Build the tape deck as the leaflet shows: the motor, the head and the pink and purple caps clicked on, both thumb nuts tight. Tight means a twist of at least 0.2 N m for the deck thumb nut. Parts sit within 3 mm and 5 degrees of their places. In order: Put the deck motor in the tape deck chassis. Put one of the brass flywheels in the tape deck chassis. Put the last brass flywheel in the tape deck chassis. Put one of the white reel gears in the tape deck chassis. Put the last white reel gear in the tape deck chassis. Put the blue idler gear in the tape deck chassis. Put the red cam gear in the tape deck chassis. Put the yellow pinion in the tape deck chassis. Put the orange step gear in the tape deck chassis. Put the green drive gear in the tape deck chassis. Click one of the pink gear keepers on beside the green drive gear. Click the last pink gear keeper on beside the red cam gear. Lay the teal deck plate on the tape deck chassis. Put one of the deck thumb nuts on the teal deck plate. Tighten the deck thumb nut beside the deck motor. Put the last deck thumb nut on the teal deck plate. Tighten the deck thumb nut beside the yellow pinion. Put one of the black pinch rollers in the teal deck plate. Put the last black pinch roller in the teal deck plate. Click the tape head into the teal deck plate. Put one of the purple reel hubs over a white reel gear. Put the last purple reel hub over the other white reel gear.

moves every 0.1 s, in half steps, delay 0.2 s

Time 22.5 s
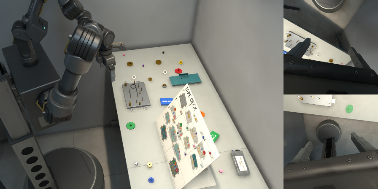C546 R453730512500600500551500414110e446639448 L423742565500600500449500586110e375648604

hold
R500498500 L500498500
R500490500e500490500 L500490500e500490500
R500480500e500480500 L500480500e500480500
R498470499e502470501 L498470499e502470501
R498462499e502462501 L498462499e500462500
R500454500e498456499 L500454500e498456499
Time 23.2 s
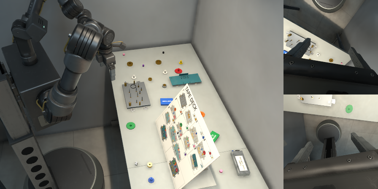C546 R453727512500600500551500414110e446635448 L423739566500600500449500586110e375645604

R500448500e495454497 L500446500e495454497
R500448500e495456497 L500448500e495454497
R500454500e498458499 L500456500e498458499
R500458500e500458500 L500460500e500460500
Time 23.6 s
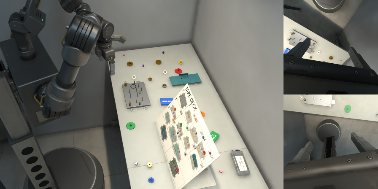C546 R453717512500600500551500414110e445626447 L423729565500600500449500586110e374635603

R500462500e502458501 L500462500e502460501
R500460500e502458501 L500460500e502458501
R500456500e500456500 L500456500e500456500
R500458500e500458500 L500458500e500458500
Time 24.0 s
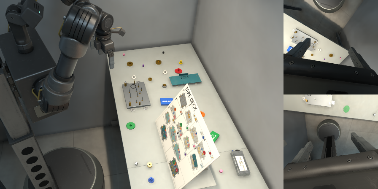C546 R453708512500600500551500414110e445617447 L423720566500600500449500586110e374626603

R498460499e502458501 L498460499e502460501
R498458499e502458501 L498458499e502458501
R500454500e500456500 L500454500e500454500
R500454500e498456499 L500454500e498456499
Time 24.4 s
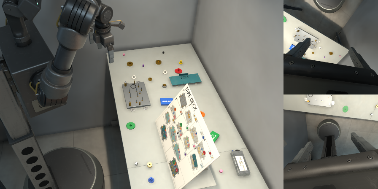C546 R452699512500600500551500414110e445608447 L423711565500600500449500586110e374617603

R500458500e500458500 L500458500e500458500
R500460500e500458500 L500458500e500460500
R500460500e502458501 L500460500e502458501
R500456500e500456500 L500458500e500456500
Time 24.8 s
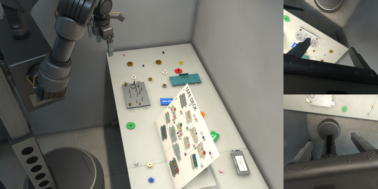C546 R452690512500600500551500414110e445599447 L423702565500600500449500586110e374608603

R500458500e500458500 L500460500e502458501
R500458500e500458500 L500456500e500458500
R500460500e500458500 L500458500e500458500
R500458500e500458500 L500458500e500458500
